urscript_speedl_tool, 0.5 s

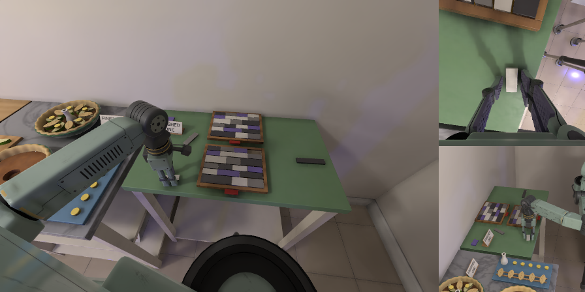R -164 493 309, 0 100 0, 8 0 -100, 36. Base. Head 22 48. Camera 1314, 0 74 67, 100 0 0

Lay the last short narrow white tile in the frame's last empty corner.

speedl(in_tool([0.000, 0.000, 0.000, 0.00, 0.00, 0.00]), a=5)
rq_move(223)
set_base([0.000, 0.000, 0.000])
set_head([0.00, 0.00])
